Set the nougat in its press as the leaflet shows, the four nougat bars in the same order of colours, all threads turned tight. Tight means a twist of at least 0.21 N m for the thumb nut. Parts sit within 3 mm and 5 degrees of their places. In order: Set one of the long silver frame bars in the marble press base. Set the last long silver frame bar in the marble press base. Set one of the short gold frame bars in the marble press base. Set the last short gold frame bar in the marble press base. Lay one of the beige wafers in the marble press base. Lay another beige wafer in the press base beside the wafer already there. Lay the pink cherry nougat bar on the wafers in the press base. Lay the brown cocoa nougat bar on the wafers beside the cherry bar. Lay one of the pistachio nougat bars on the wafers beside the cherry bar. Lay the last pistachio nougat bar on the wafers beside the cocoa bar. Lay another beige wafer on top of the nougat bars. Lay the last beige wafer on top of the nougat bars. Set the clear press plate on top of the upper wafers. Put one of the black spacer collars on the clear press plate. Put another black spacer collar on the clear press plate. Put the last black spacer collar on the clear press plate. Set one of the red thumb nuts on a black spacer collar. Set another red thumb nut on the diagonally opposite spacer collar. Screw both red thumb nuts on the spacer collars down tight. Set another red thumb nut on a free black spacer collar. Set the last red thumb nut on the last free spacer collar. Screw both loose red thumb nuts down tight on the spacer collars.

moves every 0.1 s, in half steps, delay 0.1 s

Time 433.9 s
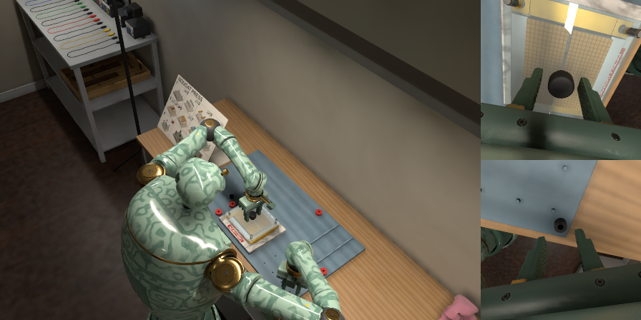C546 R548867438494599487592500460039e563793376 L516861518500600500419500442049e472794574

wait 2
L500496500
L500480500
L498462500
L498444500
L494438505500498500489
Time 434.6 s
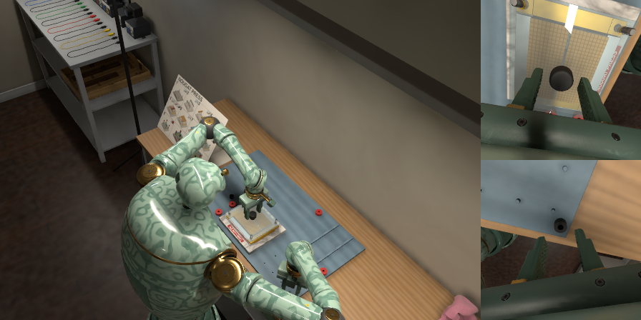C546 R549867438494599487592500460039e563793376 L516856518500600500419500442049e472791574

L478456523500494500500
L457480547500488500500
L436504573500482500500
L422518591500476500500
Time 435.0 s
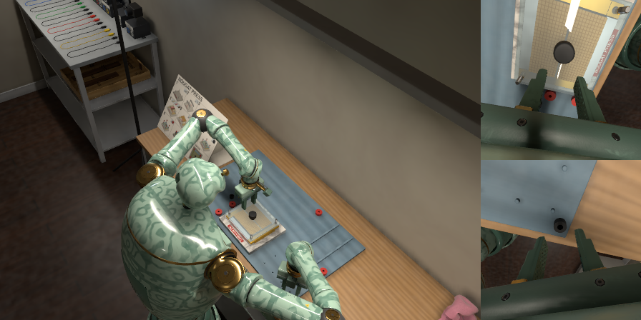C546 R549867438494599487592500460039e563793376 L510848524500600500422500437038e465784578

L414528598500474502500
L414532598500476502500
L414534598500476502500
L414536598500474502500
